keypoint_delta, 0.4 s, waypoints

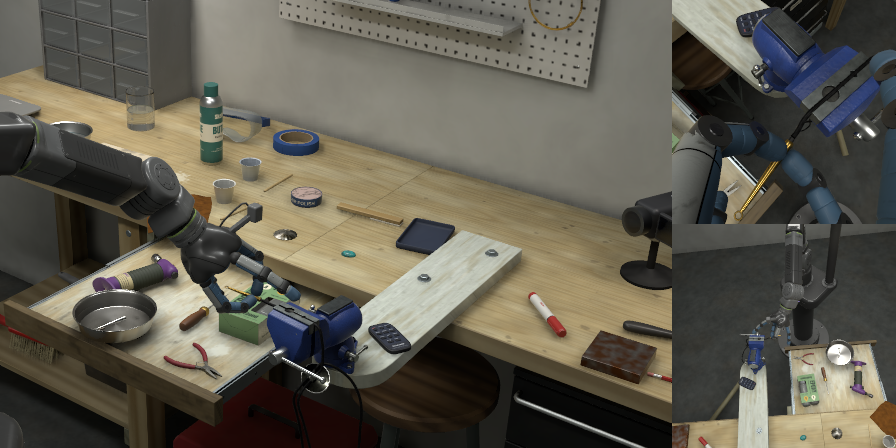R -87 844 1446, 64 76 9, -42 45 -79, 1, tips 0 -8 133, 90 0 145, 0 9 133, -90 0 145. Camera 1049, 2 44 90, 100 -4 0

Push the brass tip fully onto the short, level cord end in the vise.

R497500503498501495502497502t500514487i498500501m501477480r501500501
